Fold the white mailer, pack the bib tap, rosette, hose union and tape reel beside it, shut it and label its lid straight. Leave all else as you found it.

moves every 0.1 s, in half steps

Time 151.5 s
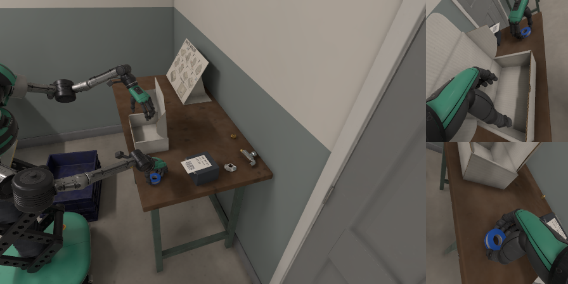C539 R453719454501600501535499594044t515516624i521574625m504575625r488574622l472590609e388652373 L425691533500600499418500557089t515505624i521401625m504401625r487400621l473402605e331676549

Rt500502500i500499500r500495500
Rt500508499i500498499m500499499
Rt501514498i500496499m500497499
Rt501514498i500495499
Ri500493499m500495499r500498500
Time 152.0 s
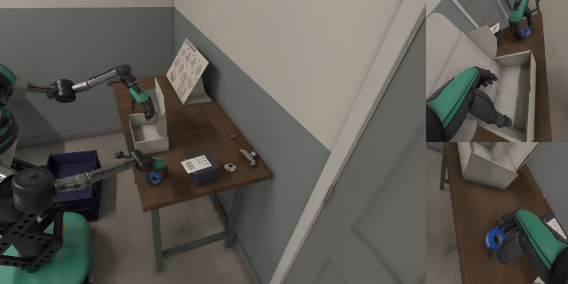C539 R453719454501600501535499594041t515518624i521573625m504575625r488570622l472590609e388652373 L425691533500600499418500557089t515505624i521401625m504401625r487400621l473402605e331676549

hold
Rr500497499
hold
hold
R502490499498500501500 L458500515
R502474499497500504500 L416500530
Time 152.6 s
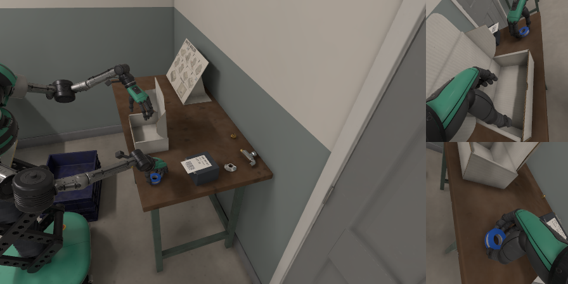C539 R454718453500600500535500594041t516518624i521573625m504575625r487569621l472590609e388652373 L421691535500600500418500557089t515505624i521401625m504401625r487400621l473402605e329677550

R503444501 L389500542
R496418502 L394498539
R485412506499502498500 L430498525
R466420513e492460480
R443434525500504500500e491462478 L497500499
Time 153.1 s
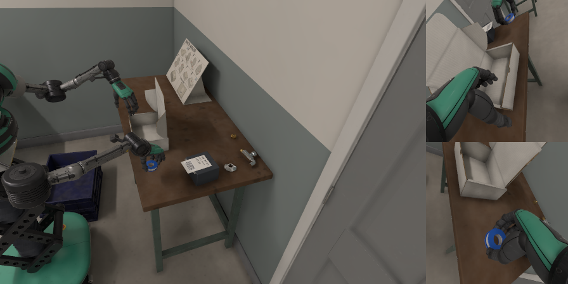C539 R449699455500600500536500593041t516518624i521573625m504575625r487569621l472590609e388645371 L404691541500600500418500557089t515505624i521401625m504401625r487400621l473402605e313683559

R426444536e488464477
R413456545500504500500
R411460550500504500500
R417474556t499512498r500499500
R431484562501504502500
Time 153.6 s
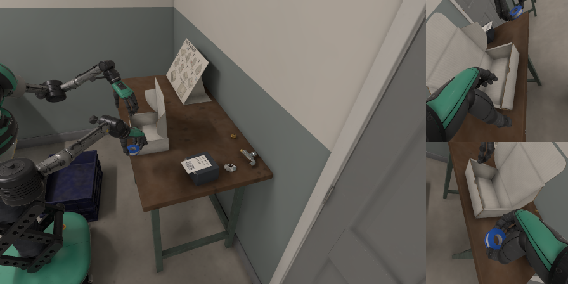C539 R428690468500600500539500592041t515518624i521573625m504575625r487569621l472590609e386638368 L404691541500600500418500557089t515505624i521401625m504401625r487400621l473402605e313683559

R455494570
R479498581500504500500e524484564
R500504592
R517506599500504500500
R530512602
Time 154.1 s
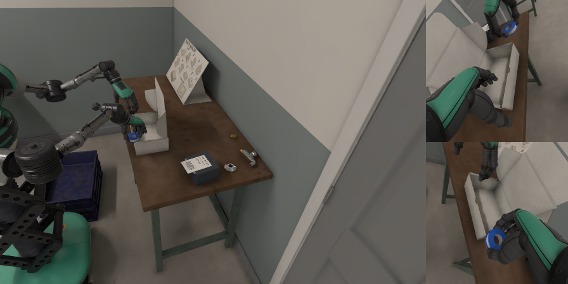C539 R426690487499600499541501591041t515518624i521573625m504575625r487569622l472590609e392636385 L404691541500600500418500557089t515505624i521401625m504401625r487400621l473402605e313682559

R540514601
R549518599502502499500
R550518589
R534514557
Re498500526
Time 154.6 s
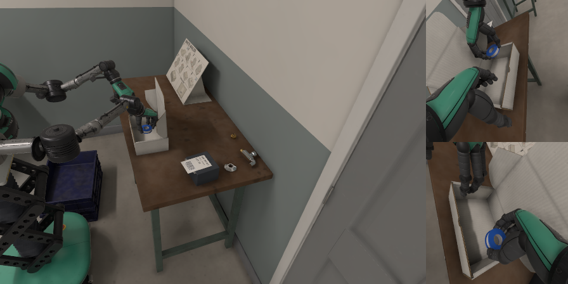C539 R436694510499600499542501591041t515518624i521573625m504575625r487569622l472590609e393641410 L404691541500600500418500557089t515505624i521401625m504401625r487400621l473402605e313682559

R504500500501502497500
hold
hold
R500498500
hold
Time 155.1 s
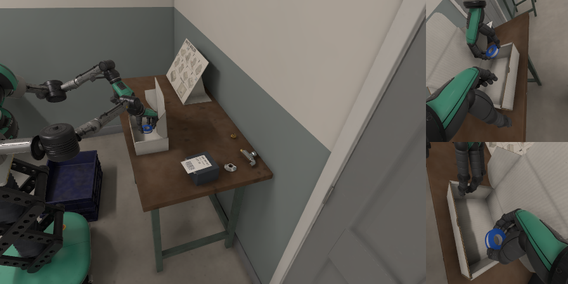C539 R436694509500600500543500590041t515518624i521573625m504575625r487569622l472590609e393640410 L404691541500600500418500557089t515505624i521401625m504401625r487400621l473402605e313683559

hold
hold
R501498497
hold
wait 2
R498536501
